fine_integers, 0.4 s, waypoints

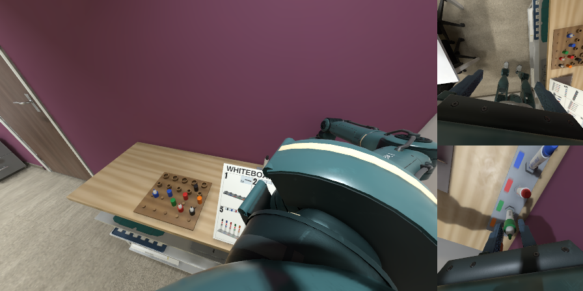R 47 -767 136, 1 0 -100, 87 -50 1, 34. L 393 140 443, 0 0 -100, 0 -100 0, 110. Base. Head -52 36. Camera 83 -69 628, 50 -64 -59, -79 -62 0
4673,-76652,13623,27204,15683,184,3420,39287,13972,44286,31411,30,14,11000,0,0,0,-9073,6290

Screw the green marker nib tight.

4658,-76657,13627,27201,15681,183,2208,39278,13978,44288,31410,29,16,11000,0,9,1,-9068,6290
